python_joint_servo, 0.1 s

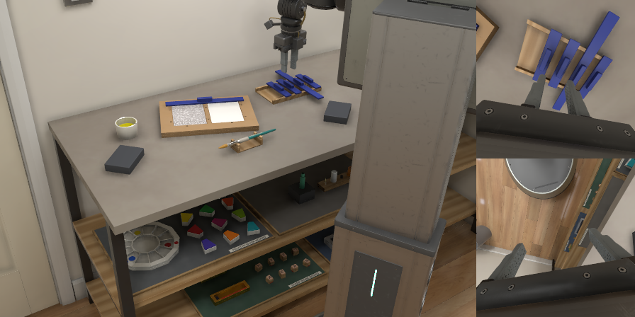R joints 101 -20 -125 113 -50 -4 -142, 314 42 945, 0 0 -100, 0 100 0, 110. L joints 87 8 121 71 60 7 80, 524 527 900, 0 0 -100, 94 -33 0, 35. Torso joints 847. Base. Camera -1079 -151 1661, 73 40 -55, 48 -88 0
right.servo_j([1.766, -0.351, -2.182, 1.977, -0.875, -0.078, -2.472])
right.gripper.move(0.110)
left.servo_j([1.516, 0.133, 2.107, 1.232, 1.052, 0.121, 1.396])
left.gripper.move(0.035)
torso.move(0.847)
base.move(0.000, 0.000, 0.000)

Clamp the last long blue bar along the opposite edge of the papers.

left.servo_j([1.510, 0.105, 2.109, 1.146, 1.065, 0.156, 1.370])
